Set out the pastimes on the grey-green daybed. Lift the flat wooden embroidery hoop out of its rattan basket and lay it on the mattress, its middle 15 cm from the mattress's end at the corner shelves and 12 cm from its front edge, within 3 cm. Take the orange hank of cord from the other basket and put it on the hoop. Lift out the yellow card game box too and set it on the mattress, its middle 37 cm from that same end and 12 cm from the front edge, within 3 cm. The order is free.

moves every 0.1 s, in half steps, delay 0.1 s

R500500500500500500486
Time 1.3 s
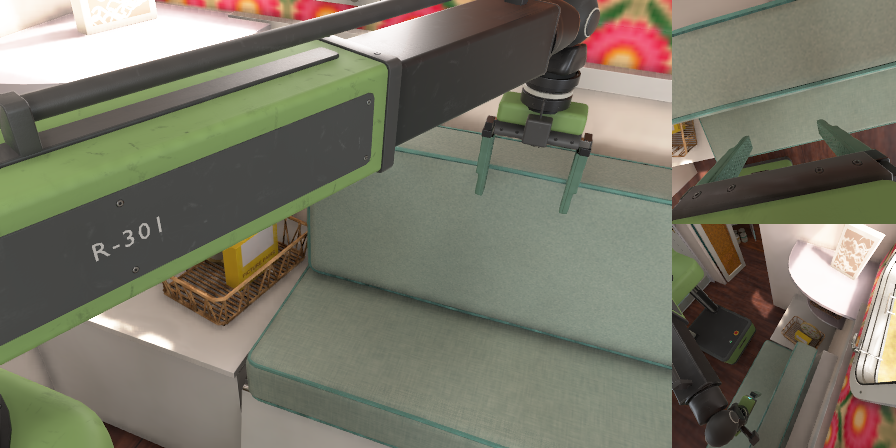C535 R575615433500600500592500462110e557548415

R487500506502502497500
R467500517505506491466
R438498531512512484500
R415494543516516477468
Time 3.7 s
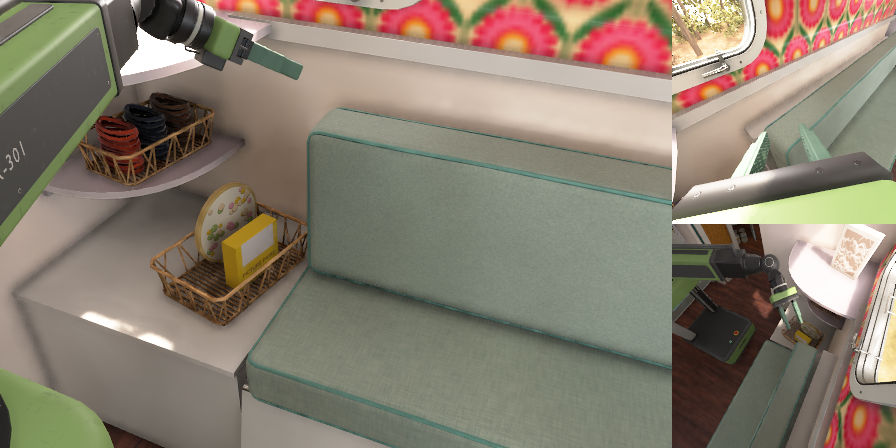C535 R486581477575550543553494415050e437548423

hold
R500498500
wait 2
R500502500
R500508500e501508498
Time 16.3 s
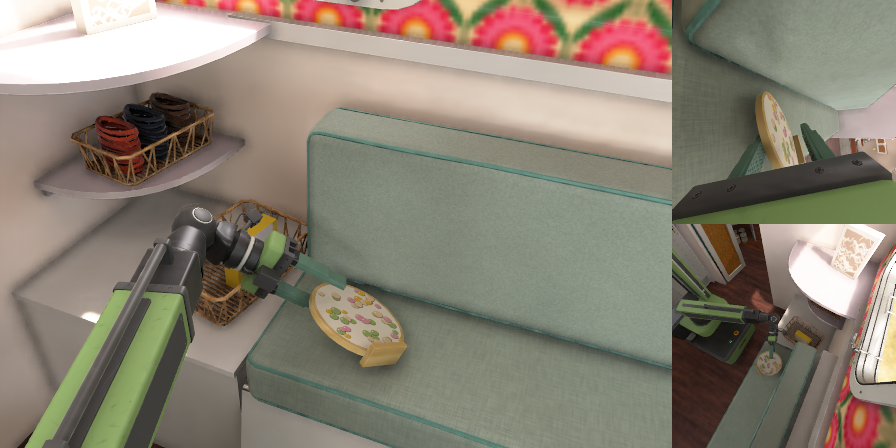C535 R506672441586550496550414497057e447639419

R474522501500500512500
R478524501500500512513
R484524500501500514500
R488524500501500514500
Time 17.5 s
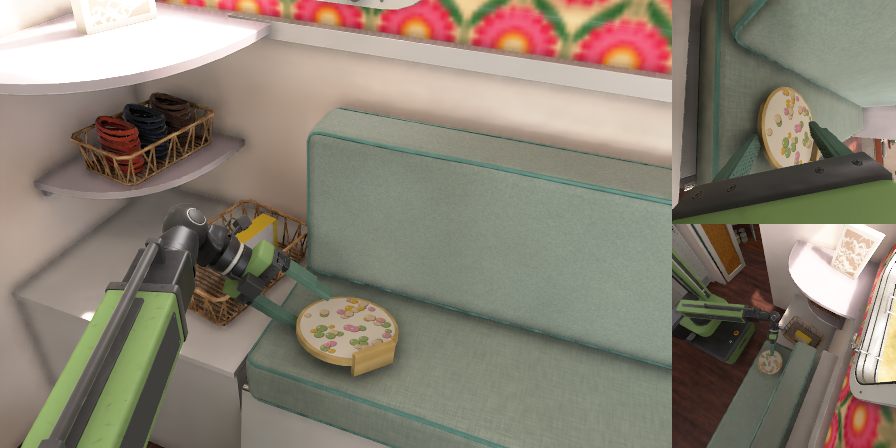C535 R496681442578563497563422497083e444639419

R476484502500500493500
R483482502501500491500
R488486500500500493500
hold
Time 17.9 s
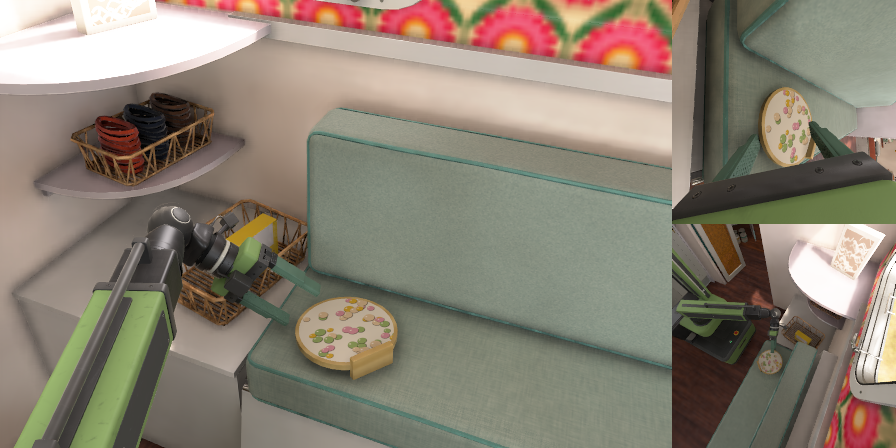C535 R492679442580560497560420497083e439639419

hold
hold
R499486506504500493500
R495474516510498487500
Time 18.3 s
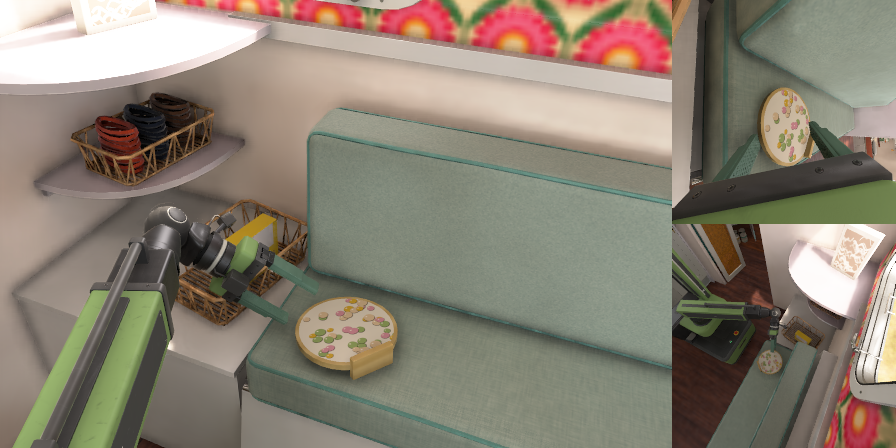C535 R492678442581558497558419497083e438639419

R482474534521498487500
R469484549534496494496
R458498559543496502500
R458504564546494508490
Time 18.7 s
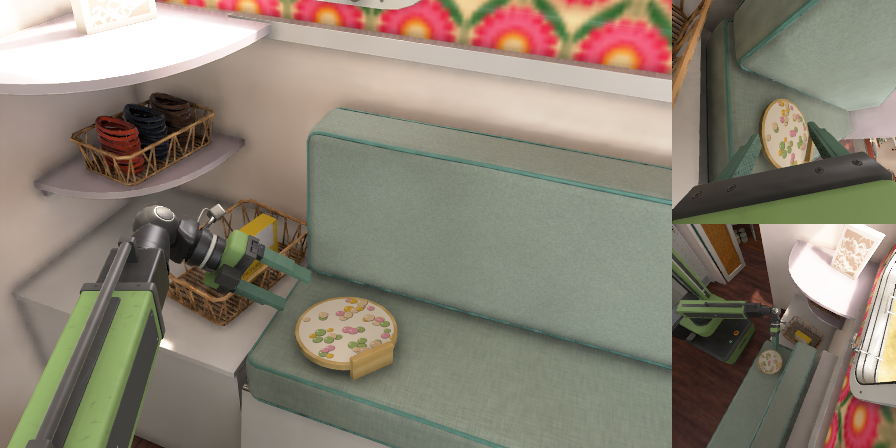C535 R489674448584553505553417487079e434639419

R463506564547494511500
R471500562547494511493
R479492560548494510500
R485484561548494510500
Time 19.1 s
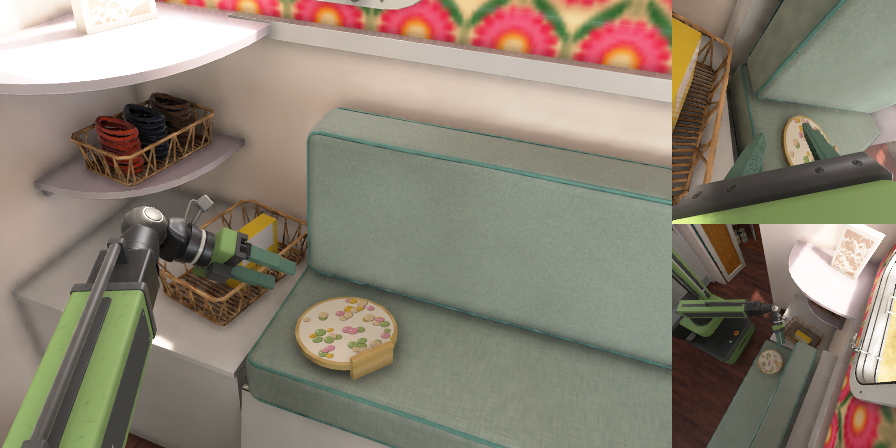C535 R483675458581554523559426466062e430639419

R491478559547494507500
R492474560547494507500
R489470558546494508500
R486470559547494511500
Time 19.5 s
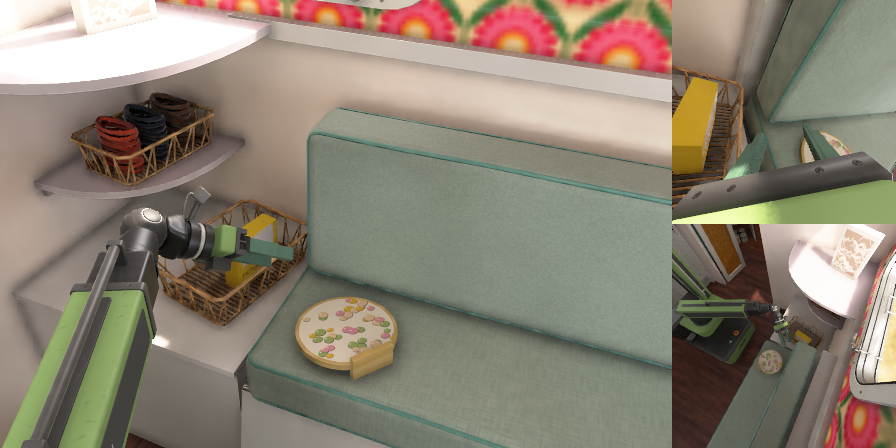C535 R481671469578549539563441449062e430639417

R479472560546492513500
R471476564544492516500
R461484570541492522500
R450492577538492527500
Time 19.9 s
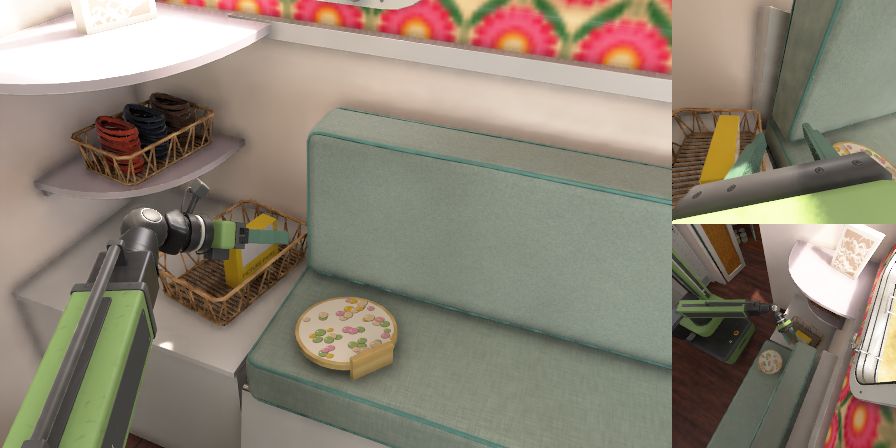C535 R477667479572542554569461439062e430639417

R441504581532490533500
R436514581525490536500
R442518571517490533500
R454518554512492528500
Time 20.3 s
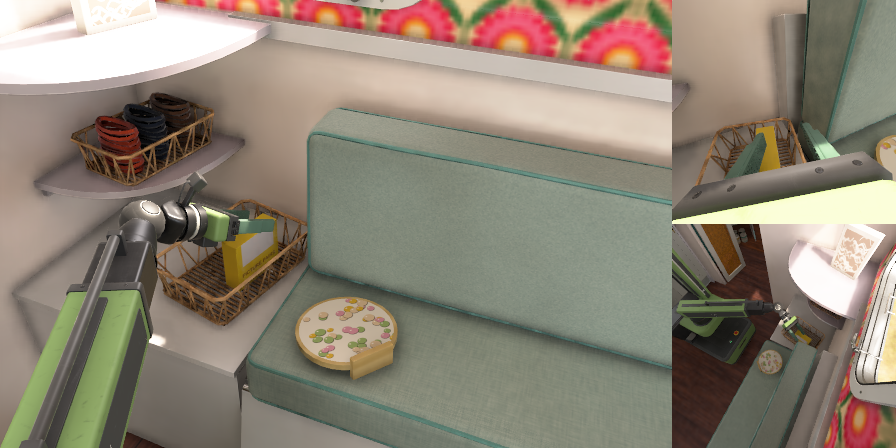C535 R467668493562544566577487437062e428639423

R472512532506496517500
R486506515
hold
hold
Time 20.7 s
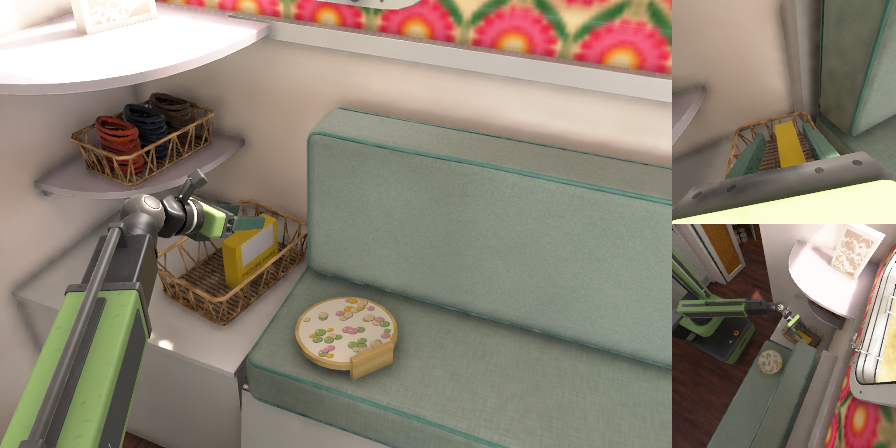C535 R462670498556547569579497438062e427639427

hold
R504514500495498504500
R508528502488498509500
R513548505482498515500
R513558505475498518500
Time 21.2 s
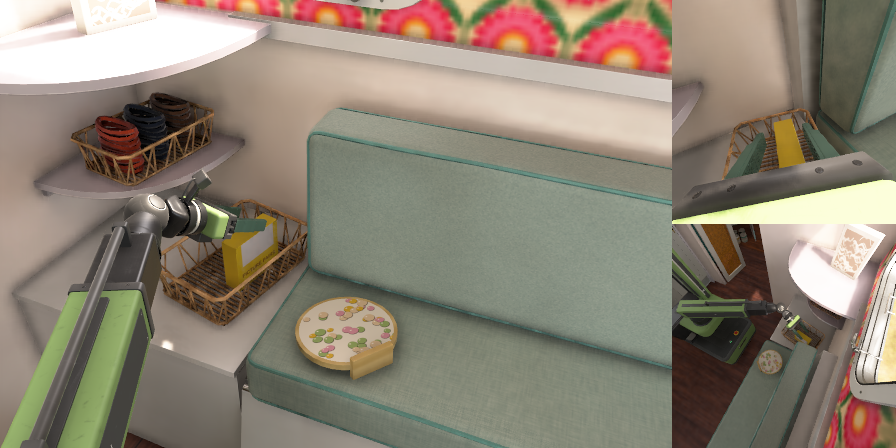C535 R463673499554551567579497439062e428639428

R510560506476496521500
R507556504476494521500
R502546504480494518500
R502538504484494516500
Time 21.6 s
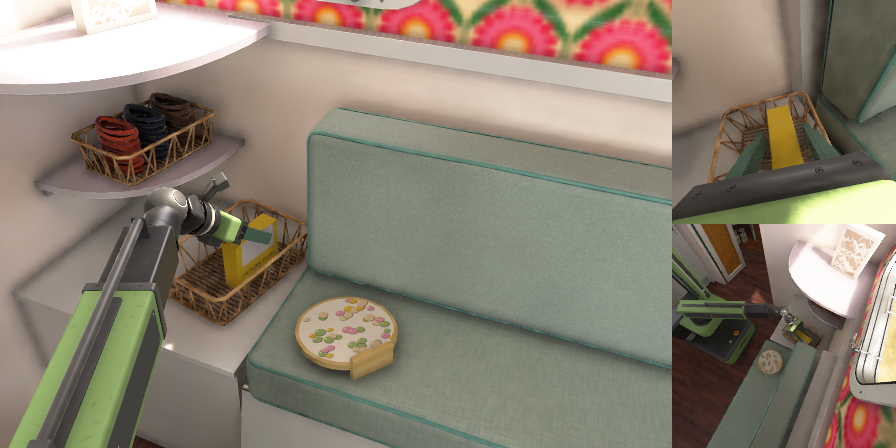C535 R465682500545565561581498442062e434639433

R500528504487496513500
R498522503491496511494
R499514502493498508500
R500508500495498504494
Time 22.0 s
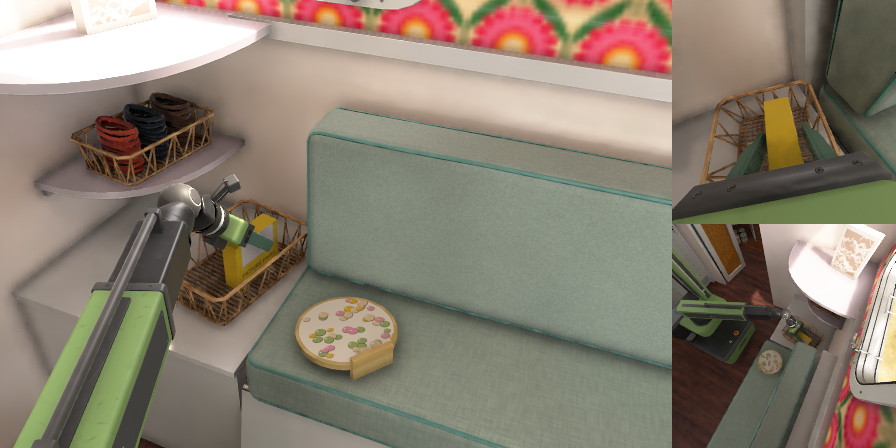C535 R465687500539572557583500444056e438639437

R500504500498500503494
R500502500499500502494
R500500500500500500494
R500500500500500500494
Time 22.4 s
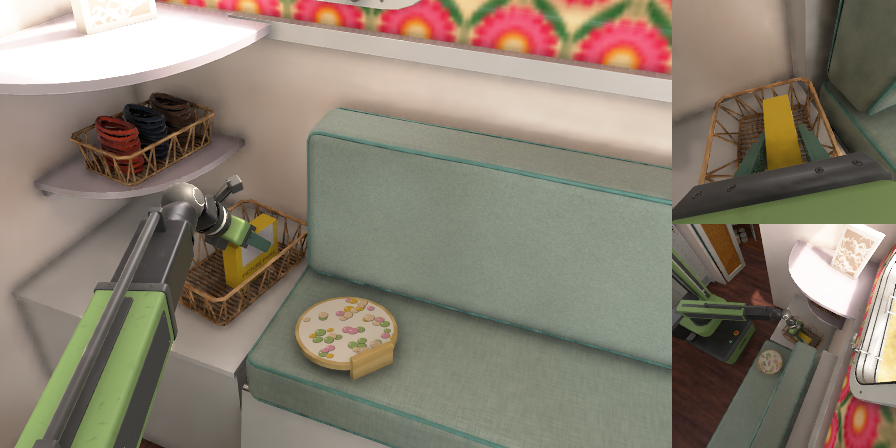C535 R465688500537574556583501444044e439639438

R500500500500500500494
R500500500500500500494
hold
R500500500500500500494
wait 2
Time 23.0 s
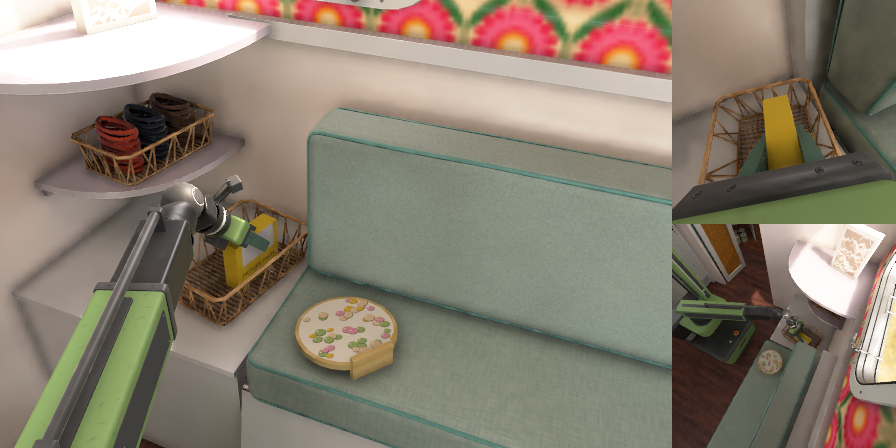C535 R465688500538573556583500444039e439639438

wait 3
R500494500
R500482500e502482501
R500462500e500464500
R500446500e499450497
R498436499e498444496
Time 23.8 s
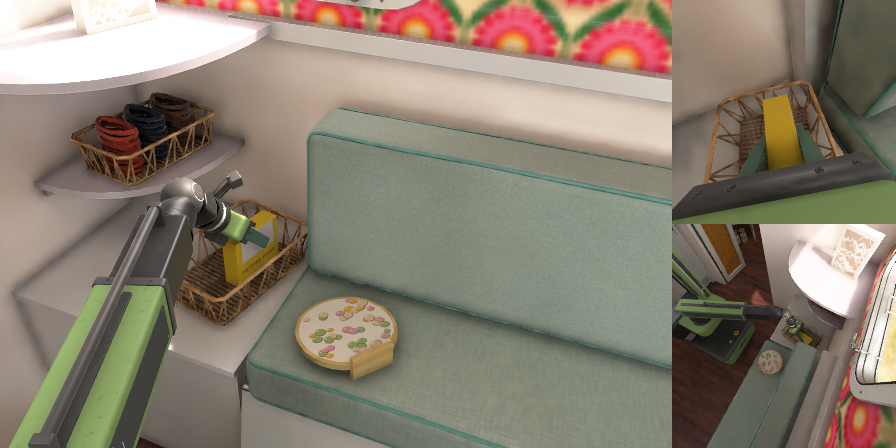C535 R465684500538574556583500444039e439636438

R498438499e499442497
R498450499e501452498
R500470500
hold
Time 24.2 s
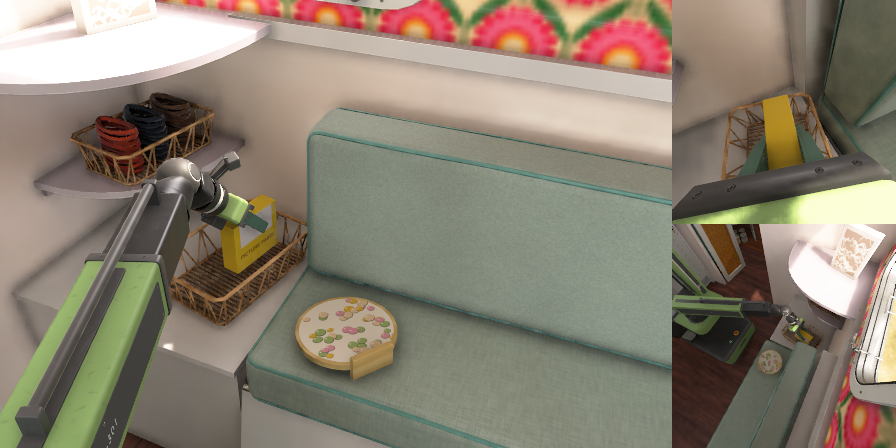C535 R465676500538573556583500444039e439626437

hold
hold
R500486493506500497500
R497472485515500495500
R493454468521504487500
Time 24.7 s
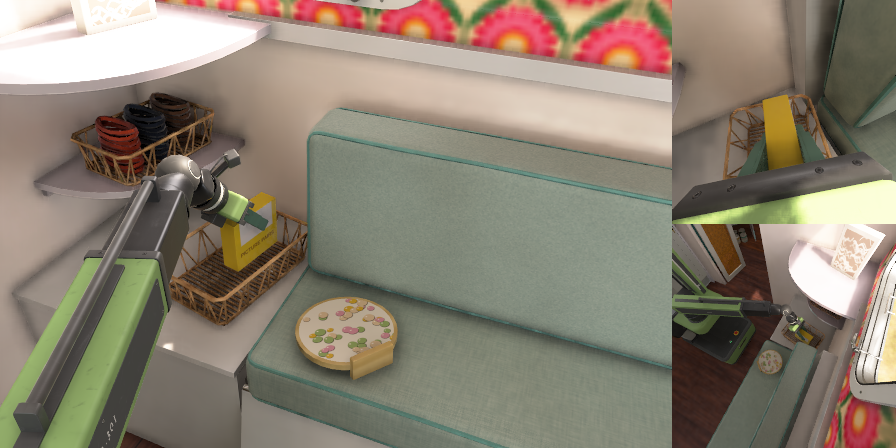C535 R465674500538573557583500444039e439625437

R492442454526512480500
R494434431526520476500
R501432412524528475500
R518438395520530474500
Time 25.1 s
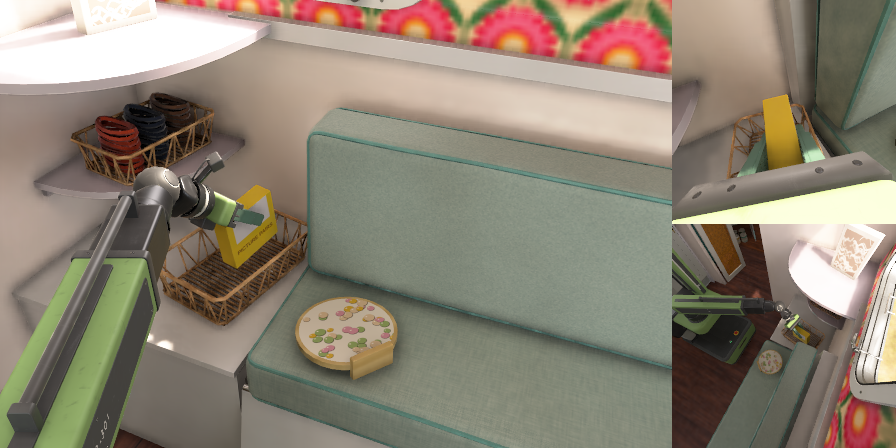C535 R464666493548560564580500440039e433625426

R539444386514532476500
R566458388506532478500
R591472393498532483500
R610484407492530486500
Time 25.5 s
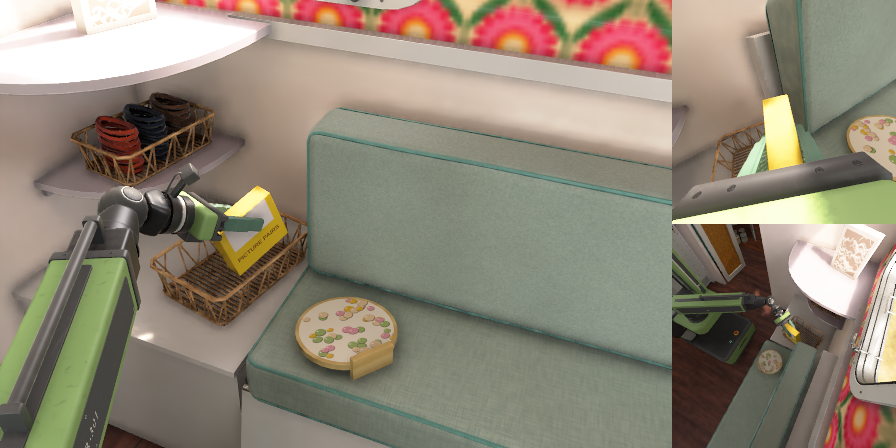C535 R469656475567546559568496426039e427625411

R621490416489528487500
R626488428488526488500
R631486435491524488500
R631484443491520488500
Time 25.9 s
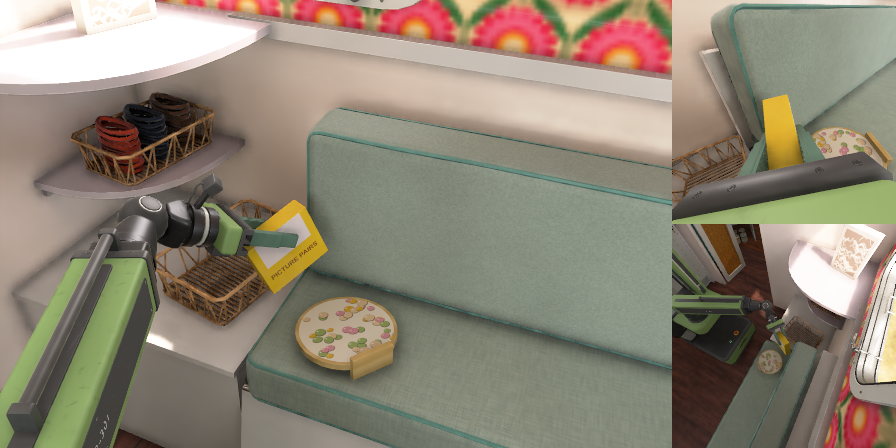C535 R488654460579543545554488417039e436625405

R634480446494518487500
R633480451494514487500
R636480454494512487500
R635484459493508491500
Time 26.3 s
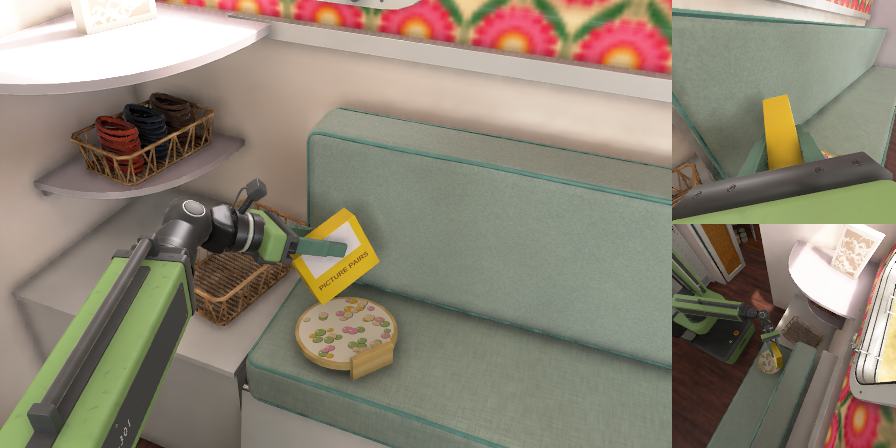C535 R510651451586539534544481412039e450625403

R636490462494502494500
R633502467494496499500
R632514469492490505500
R627532470494484515500
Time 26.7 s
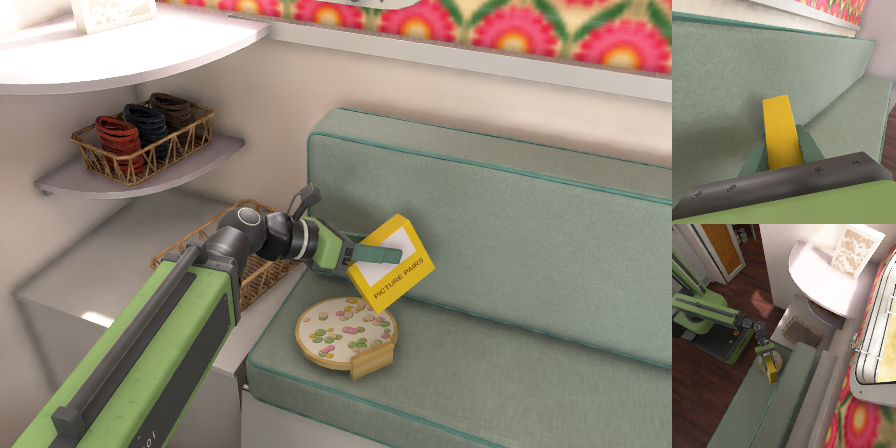C535 R533649444588536531541476412039e467625399

R620546466494480522500
R603556459494478529500
R587560451495480532500
R568560447494480534500
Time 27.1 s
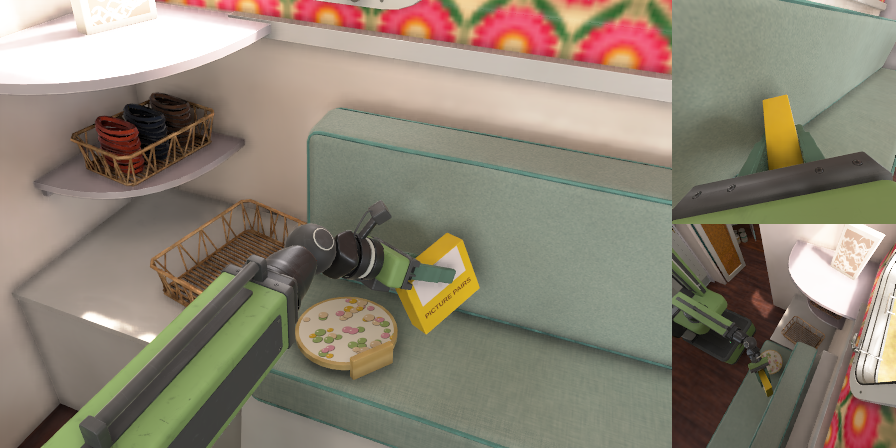C535 R553656439579547539553479418039e488625391

R553558445496482535500
R537550450497480533500
R526542455501480531500
R517532463502478524500
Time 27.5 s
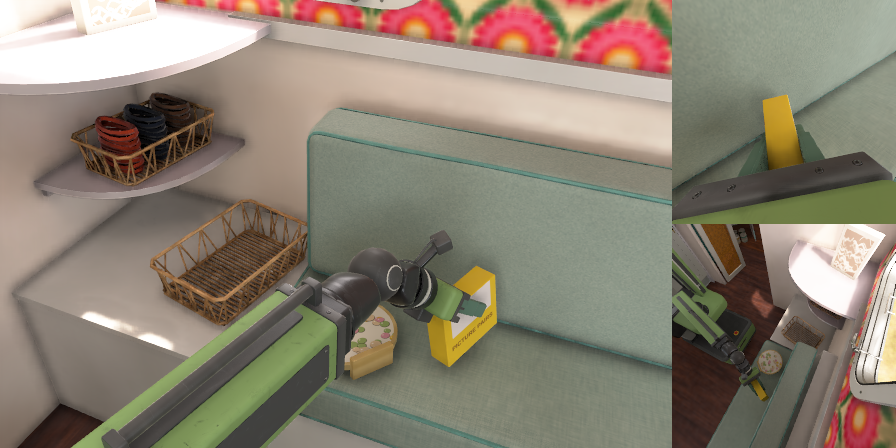C535 R564666430563562546566489425039e505625380

R511522469504478521500
R505514475506478517500
R502510478505480515500
R501510482501484510500
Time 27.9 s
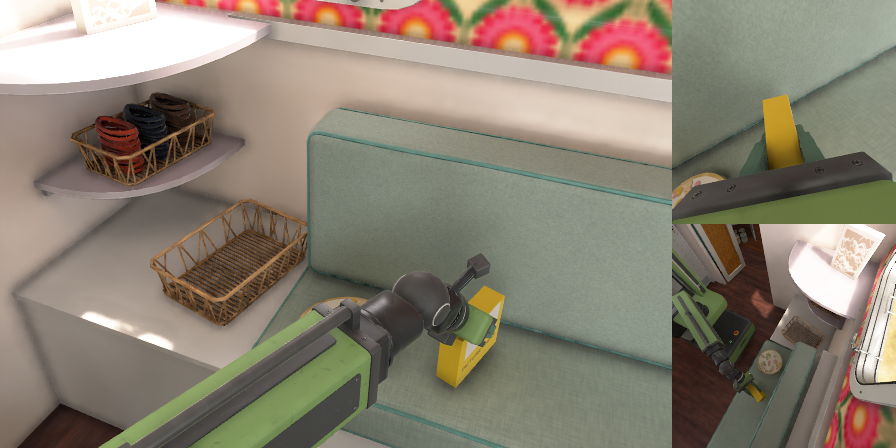C535 R566671425549569554575499433039e516625371

R502514485494488506500
R503514488490494501500
R502514492489500498500
hold
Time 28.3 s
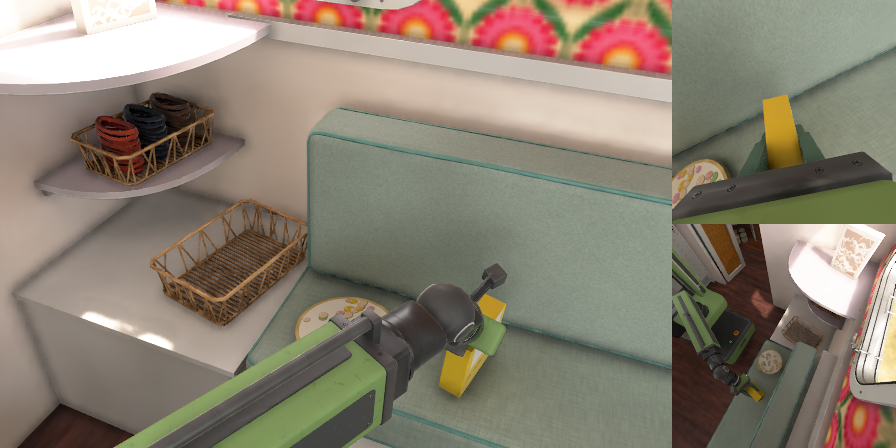C535 R566673422539572557581503441039e521625367

R501504498
hold
hold
R500502500500500500528
hold
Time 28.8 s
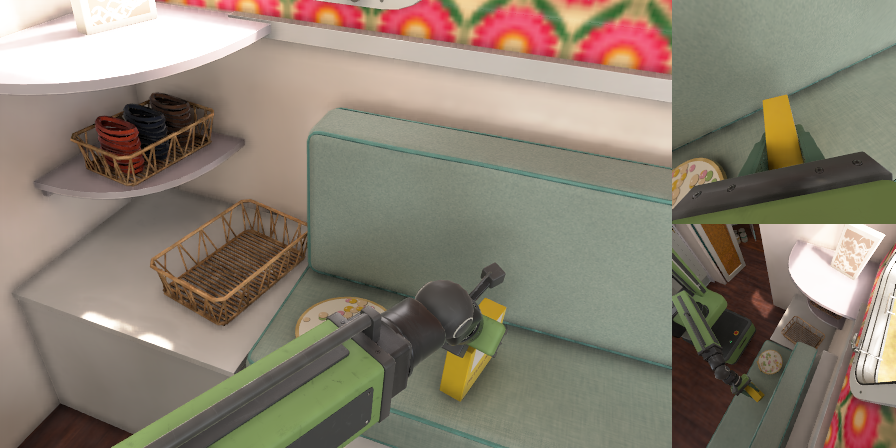C535 R567674421540574554580501440039e521625369

hold
hold
hold
hold
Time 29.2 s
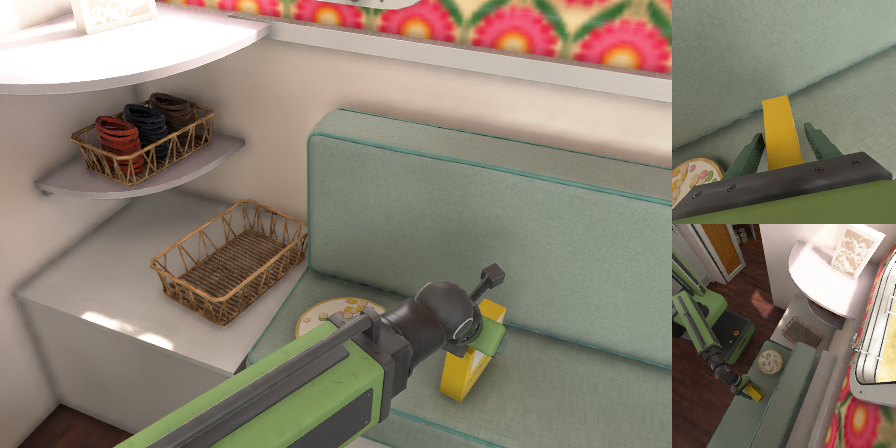C535 R567674421540574554580501440067e521625369

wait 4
R500490500e500492500
R500474500e500474500
R500454500e498458499
R500438500e498446496
R500430500e496442495
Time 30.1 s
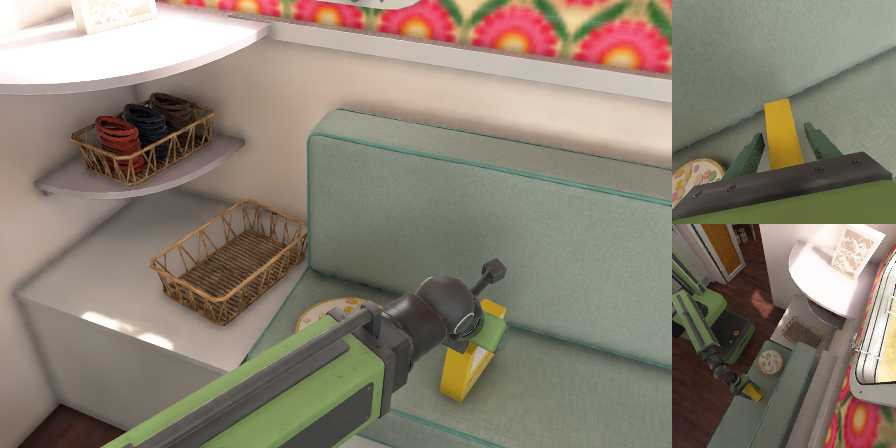C535 R567672421540574554580501440067e521622369

R500432500e496442495
R500440500e500444500
R500456500e504452505
hold
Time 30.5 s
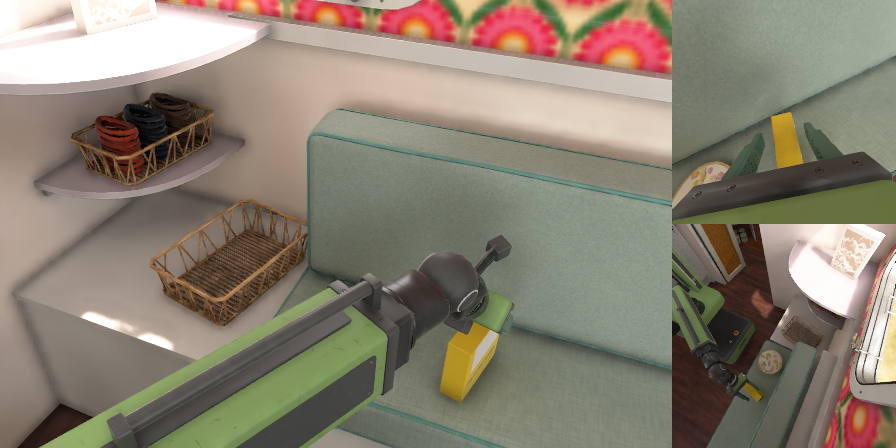C535 R567660421541573555580501440067e520612368

hold
hold
hold
hold
R480496518503492499500
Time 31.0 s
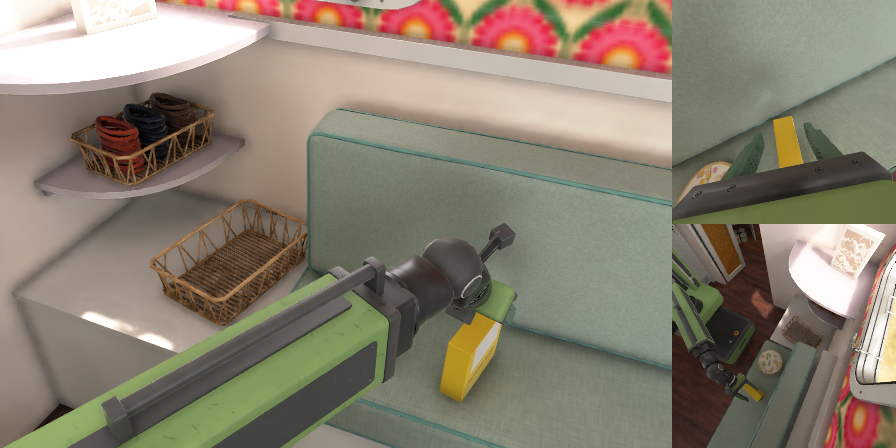C535 R567657421540574554580501440067e521608369

R454494538504484500500
R424490562509474501500
R404486576512466503500
R390484584513462505500
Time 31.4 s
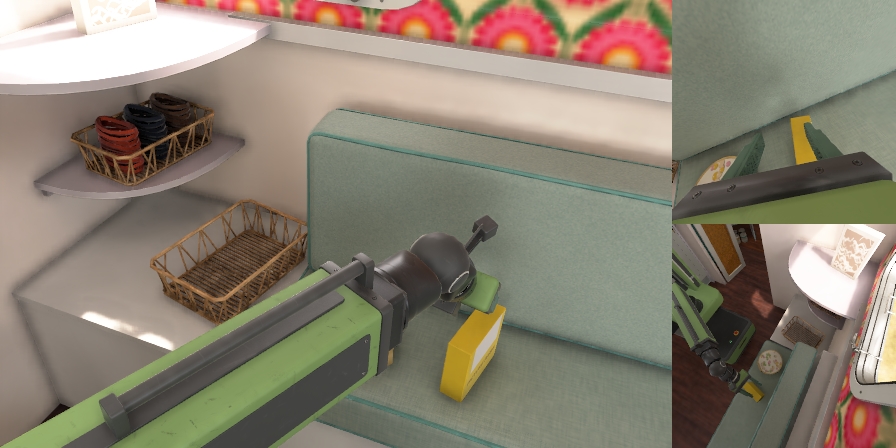C535 R560657426536573558584502446067e518608370

R382484586513460505500
R379484584513460505500
R375482582513460505503
R376482578513460505500
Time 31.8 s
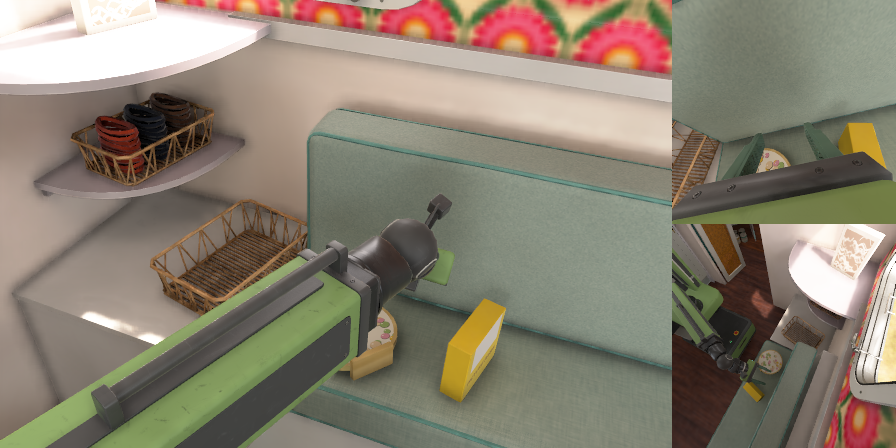C535 R539654442518568571595507469067e511608376

R374480577513458505500
R373478574513458505500
R371476570513460505504
R370476567511460504500
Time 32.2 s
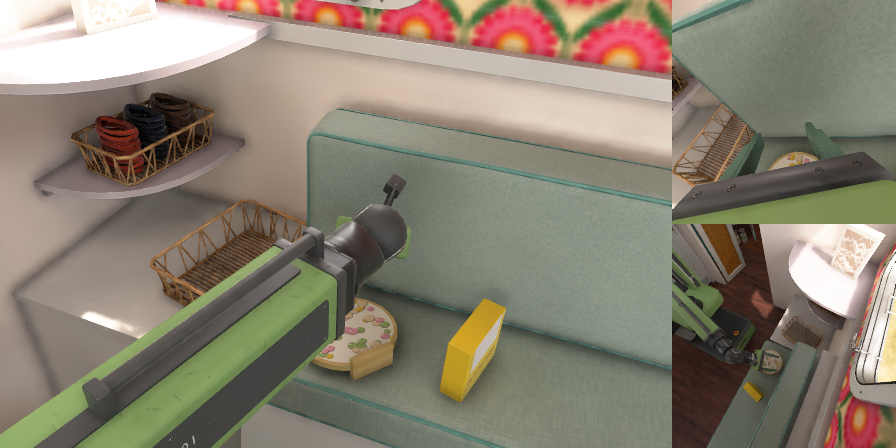C535 R517651455499563577599511493074e504608383

R368474566511460504500
R368474566513460505500
R371472566513460505500
R371472566513462505500
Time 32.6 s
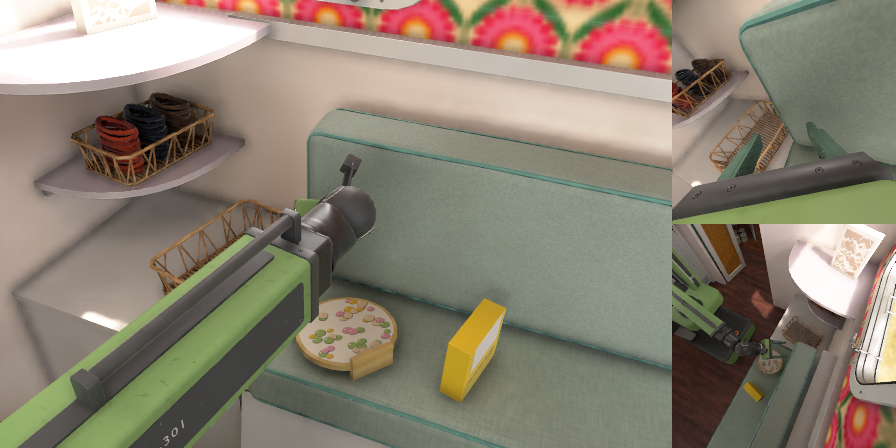C535 R495647467480558579598513516074e497608391

R373470567513462505500
R373468567514462504500
R374468568516462505500
R376470569516462505500
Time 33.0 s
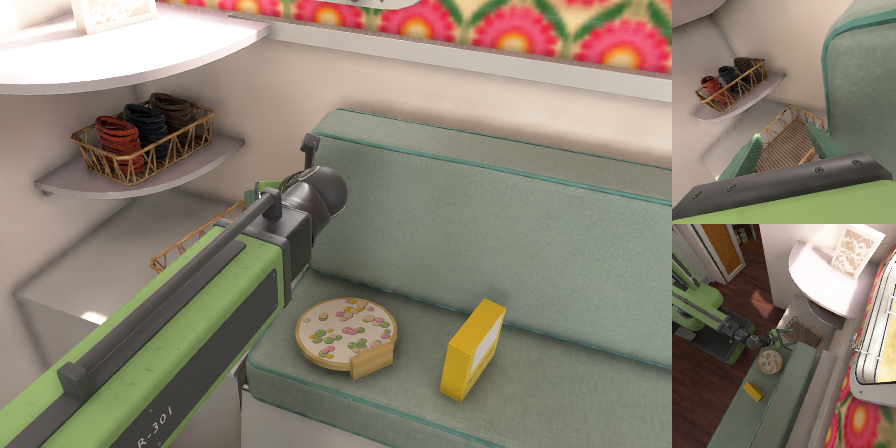C535 R474642478461551577592513538074e490608402

R377470571516462505500
R379470572516460505500
R379470572516460505500
R379468572516460505500
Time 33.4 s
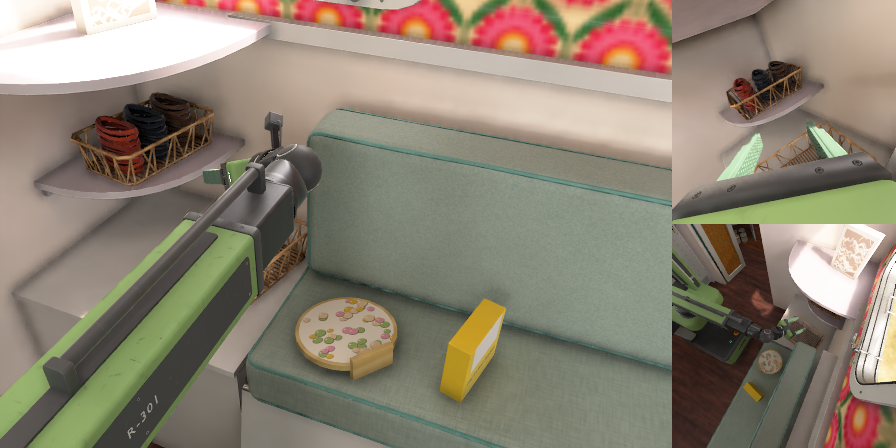C535 R453637490444544570581511558074e483608417

R380470573516462505500
R381470572516462505500
R382470570517462503500
R382472567516464505500
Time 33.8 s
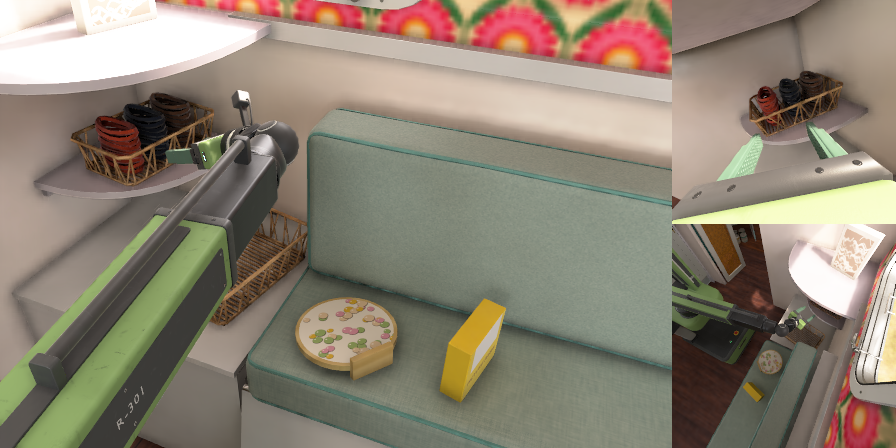C535 R432633502428537559565506576074e475608436

R386476563514470504500
R403484554510478503500
R425490542506486501500
R455494525
